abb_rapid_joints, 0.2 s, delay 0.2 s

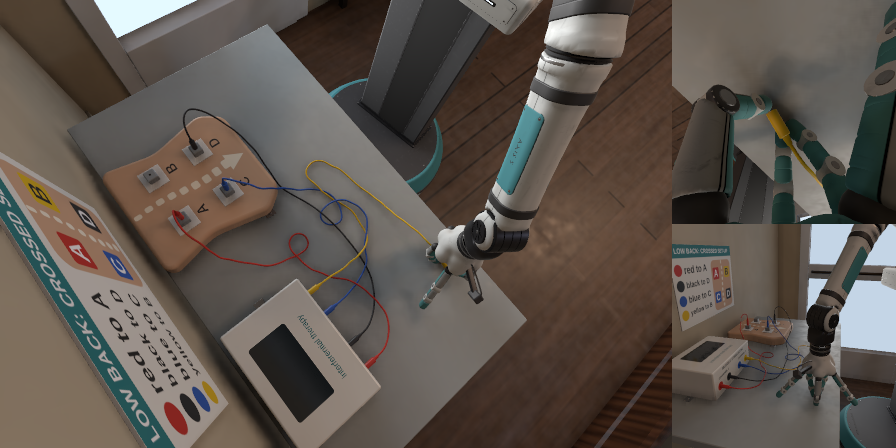R joints -44 66 78 0 36 138, 499 419 16, 0 -1 -100, -8 -100 0, 16, tips 0 -34 146, 113 -37 129, 7 4 147, -4 4 146, -110 -36 132. Torso joints 760. Base. Camera 835 265 804, -29 -10 -95, -64 76 11
MoveAbsJ [-43.7,66.0,78.4,-0.3,35.6,138.4], vmax, fine, tool0;
g_MoveTo 15.7;
Set_thumb [0.0,-33.9,145.9];
Set_index [112.6,-36.6,129.3];
Set_middle [6.7,4.2,146.7];
Set_ring [-4.1,4.1,146.5];
Set_little [-110.1,-35.9,131.7];
Set_torso [760.2];
Set_base [0.0,0.0,0.0];

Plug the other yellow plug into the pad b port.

MoveAbsJ [-43.7,66.1,78.4,-0.4,35.6,138.5], vmax, fine, tool0;
g_MoveTo 16.3;
Set_thumb [0.0,-33.5,145.9];
Set_index [112.4,-36.6,130.1];
Set_middle [4.4,6.8,146.5];
Set_ring [-4.5,6.6,146.5];
Set_little [-112.0,-36.6,129.9];
Set_base [0.1,-0.1,0.0];
